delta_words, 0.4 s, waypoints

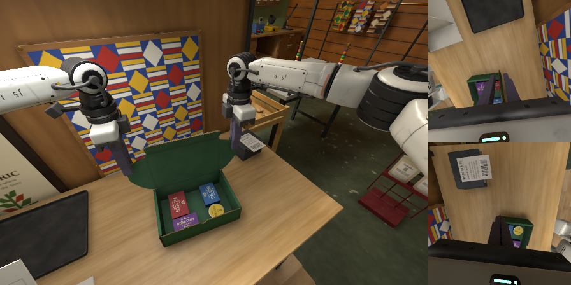R 70 393 454, 0 100 -1, 34 -1 -94, 2. L -250 376 336, 1 100 -2, -36 2 93, 25. Base. Camera 1363, 0 64 76, 100 0 0

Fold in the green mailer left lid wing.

R right 0 tipaway 0 close 1 L down 17 tipaway 2 ccw 1 tipleft 1 close 25 B500500500
